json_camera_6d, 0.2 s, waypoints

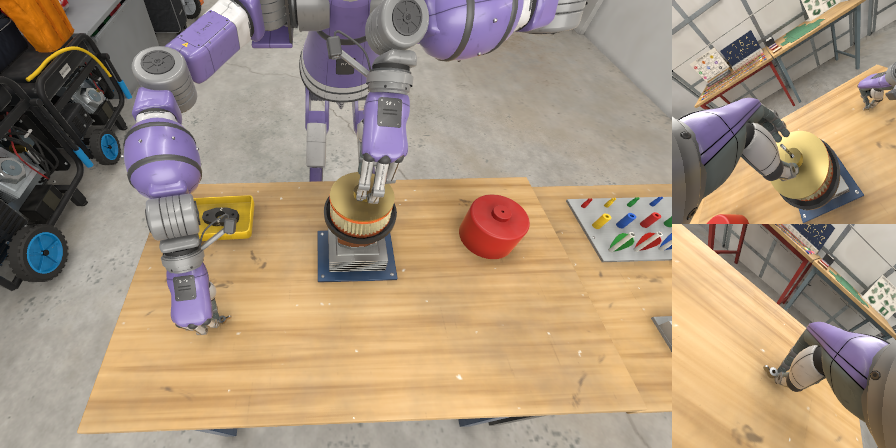R -234 185 623, -1 59 81, 14 80 -58, 0, tips 15 39 124, 16 52 126, 6 43 67, -10 40 59. L 47 -70 530, -12 60 79, -4 -80 60, 44, tips 15 -17 124, 24 -76 125, 6 -76 125, -10 -40 66. Base. Camera 631, 1 -59 -81
{"right": {"position": [-0.234, 0.185, 0.623], "rotation": [0.990, -0.110, 0.090, 0.142, 0.802, -0.581], "gripper": 0.000, "thumb": [0.015, 0.039, 0.124], "index": [0.016, 0.052, 0.126], "middle": [0.006, 0.043, 0.067], "ring": [-0.010, 0.040, 0.059]}, "left": {"position": [0.047, -0.070, 0.530], "rotation": [-0.992, -0.043, -0.115, -0.036, -0.796, 0.604], "gripper": 0.044, "thumb": [0.015, -0.017, 0.124], "index": [0.024, -0.076, 0.125], "middle": [0.006, -0.076, 0.125], "ring": [-0.010, -0.040, 0.066]}, "base": [0.000, 0.000, 0.000]}

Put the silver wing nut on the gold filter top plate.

{"right": {"position": [-0.234, 0.185, 0.623], "rotation": [0.990, -0.110, 0.090, 0.142, 0.802, -0.581], "gripper": 0.001, "thumb": [0.017, 0.051, 0.120], "index": [0.018, 0.040, 0.121], "middle": [0.006, 0.043, 0.065], "ring": [-0.010, 0.041, 0.057]}, "left": {"position": [0.047, -0.086, 0.508], "rotation": [-0.992, -0.044, -0.115, -0.035, -0.797, 0.603], "gripper": 0.044, "thumb": [0.015, -0.017, 0.124], "index": [0.024, -0.076, 0.125], "middle": [0.006, -0.076, 0.125], "ring": [-0.010, -0.040, 0.066]}, "base": [0.000, 0.000, 0.000]}
